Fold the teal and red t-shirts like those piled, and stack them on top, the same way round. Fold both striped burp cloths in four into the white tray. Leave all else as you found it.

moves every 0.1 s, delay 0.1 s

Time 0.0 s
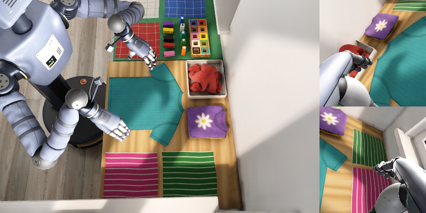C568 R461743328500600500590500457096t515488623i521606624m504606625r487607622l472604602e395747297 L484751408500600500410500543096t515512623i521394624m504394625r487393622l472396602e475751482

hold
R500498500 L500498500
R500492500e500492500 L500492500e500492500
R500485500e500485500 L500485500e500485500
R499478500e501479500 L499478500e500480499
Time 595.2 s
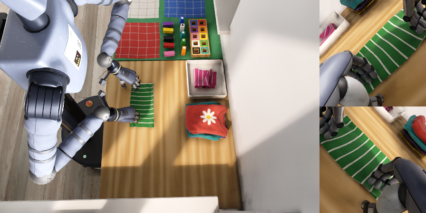C568 R467798358498600507596500529031t515524624i521571625m504570625r487571622l473573609e397742283 L467798398499600496403500524032t515477624i521429625m504430626r487429621l472427609e462728482

R493502500 L493503500
R494502500 L494502500
L497501500
hold
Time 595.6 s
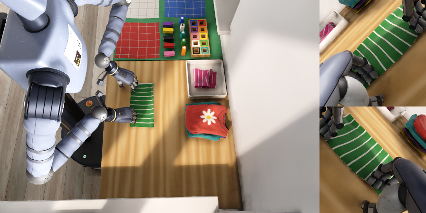C568 R464799358498600507596500529031t515524624i521571625m504570625r487571622l473573609e394741283 L464799397499600496403500524032t515477624i521429625m504430626r487429621l472427609e460729481

hold
R500494500t500491500i500508500m500509500r500509499l500509500 L501495502500501500500t500502500i500499500m500498500r500499500l500499500
R501489500499501500500t500484500i500516500m500516500r500512500l500514501 L502489504
R502490500r500512500 L504487505501501500500l500499500
R503492501499501500500r500508500 L506488506501502500500e506489506
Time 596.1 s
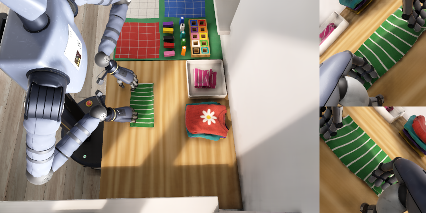C568 R465797358498600506596500529048t515516625i521579625m504579625r487579622l472582610e394741283 L464797398499600496403500525035t515478624i521429625m504428626r487428621l472426609e460728483

R505495501499501500500t500497500l500503499 L509490508500503500500e506485510
R507497502499501500500 L512491511500503500500
R509499504 L515491513500504500500
R510499506499501500500 L519491515500506499500
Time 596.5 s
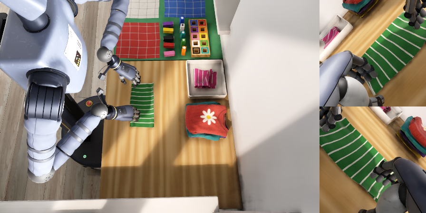C568 R467794358498600505596500527063t515507625i521586625m504586625r487586622l472588609e395743284 L468792402499600497404500528035t515478624i521428625m504428626r487428621l472426609e462722487

R511499507 L522492515500507499500
R512499507 L523493514499507500500e502474516
R512499508 L524494511499506500500e504476513
R511500509499501499500 L524496508500506499500e505480508
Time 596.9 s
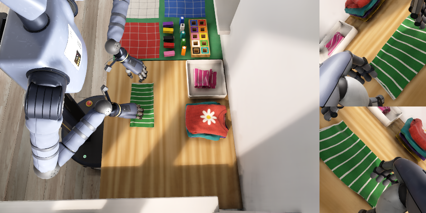C568 R471794361498600504596500526064t515507625i521586625m504586625r487587622l472589609e399746288 L477789408500600497407501537035t515478624i521428625m504428626r487428621l472426609e463712495

R510500510 L524497504500506500500
R510500511 L525498501500506500500
R511501513499500500500 L527499499499505500500
R510502515498501500500 L527499498499505500500
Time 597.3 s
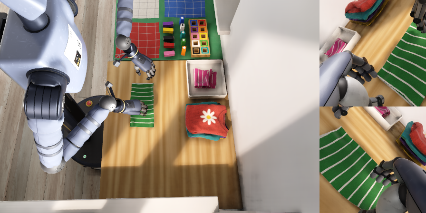C568 R476794366499600503597500525064t515507625i521586625m504586625r487587622l472589609e402750294 L487787410500600496411502546035t515478624i521428625m504428626r487428621l472426609e465704497

R510502517 L526498497499505500500
R509502516499501499500 L525498497499505500500e513487494
R507502513 L521499498500504501500
R505503510499500500500 L517500498500503501500
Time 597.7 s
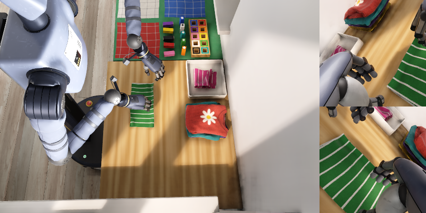C568 R480795372500600501597500524064t515507625i521586625m504586625r487587622l472589609e406754303 L499787409499600495415502552035t515478624i521428625m504428626r487428621l472426609e470700495

R504504506 L512500498500502500500
R503505505 L508500499500502500500
R501507503 L506499499
R501507502 L504499499
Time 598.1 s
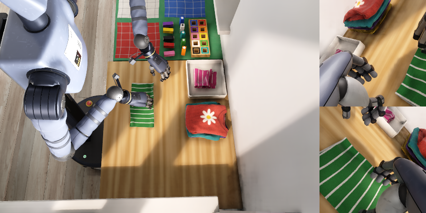C568 R482797376500600500597500524064t515507625i521586625m504586625r487587622l472589609e408755306 L504787409498600495417501556036t515478624i521428625m504428626r487428621l472426609e473697493

R500505501 L502500499
R500502500
hold
hold
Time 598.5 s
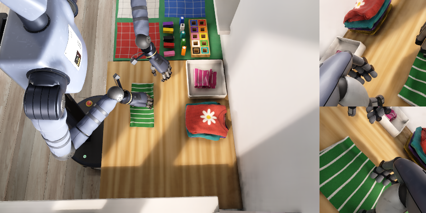C568 R482799376500600500597500524064t515507625i521586625m504586625r487587622l472589609e408755307 L506787409498600495417501556036t515478624i521428625m504428626r487428621l472426609e473697492

R500502500
R500504500
R500504500
R500502500500499500500
R500502499500495500500
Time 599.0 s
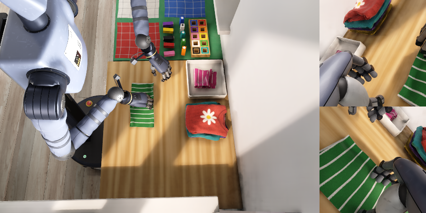C568 R482800376500600500597500524064t515507625i521586625m504586625r487587622l472589609e408755307 L505787409498600495417501556036t515478624i521428625m504428626r487428621l472426609e473697492

R500502499500490500500e512496483
R500501499500487500500
R501502498500486500500
R501502499500486500500t499500500
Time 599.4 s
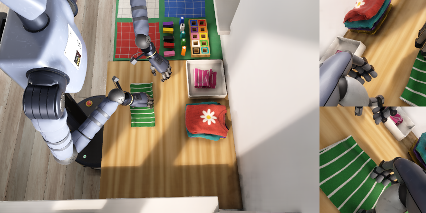C568 R482800376500600500593500536064t516507625i521586625m504586625r487587622l472589609e412754302 L505787409498600495417501556036t515478624i521428625m504428626r487428621l472426609e473697492

R500501499500486500500t498500500
R500501499500486500500m500501501
R501502498500487500500
R501502498501487500500
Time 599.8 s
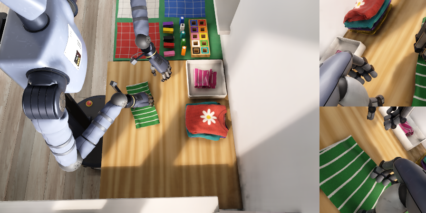C568 R483800376500600500584500554064t515507625i521586625m504586625r487587622l472589609e418752295 L505787409498600495417501556036t515478624i521428625m504428626r487428621l472426609e473697492

R500502499501486500500
R500502499500486500500t499501499m500502500
R500502499500486501500
R501502499500486501500
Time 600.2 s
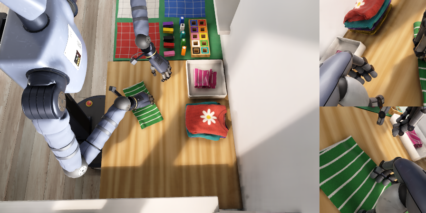C568 R483800375501600500572500569064t515507624i521586625m504586625r487587622l472589609e425749289 L505787409498600495417501556036t515478624i521428625m504428626r487428621l472426609e473697492

R501502498500486500500
R500501499500487500500
R500501499500487501500t499500501
R500501499500486501500
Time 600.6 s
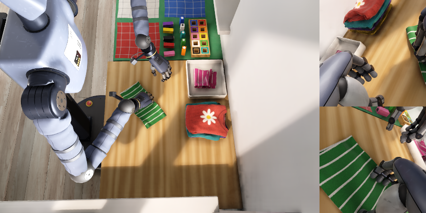C568 R483800375501600500557500582063t515508624i521587625m504587625r487587622l472589609e432745284 L505787409498600495417501556036t515478624i521428625m504428626r487428621l472426609e473697492

R500501499500486500500
R500502499500486500500
R501502498500487500500
R501502499500487500500m501500501
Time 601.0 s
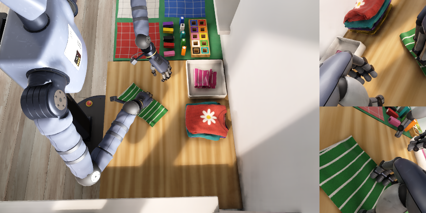C568 R483800375500600500540500592064t515508625i521587625m504587625r487587622l472589609e440741281 L505787409498600495417501556036t515478624i521428625m504428626r487428621l472426609e473697492

R501502499500486501500
R501502498500486501500
R500502498500487500500
R499502499500492500500
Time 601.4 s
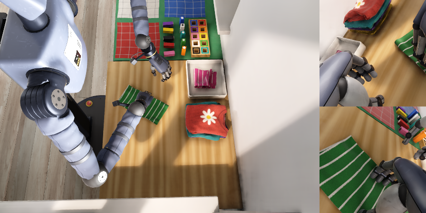C568 R484800375500600500521500598064t515508625i521587625m504587626r487587622l472589609e447738280 L505787409498600495417501556036t515478624i521428625m504428626r487428621l472426609e473697492

Rt500499500
hold
hold
R499497500m500500499
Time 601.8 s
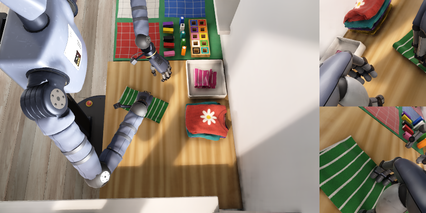C568 R484800374501600500514499599064t515507625i521587625m504587626r487587622l472589609e449737280 L505787409498600495417501556036t515478624i521428625m504428626r487428621l472426609e473697492

R499492499
R500489499500501500500 L500500499
R501490499500502500500
R502492496500503500500 L500500498
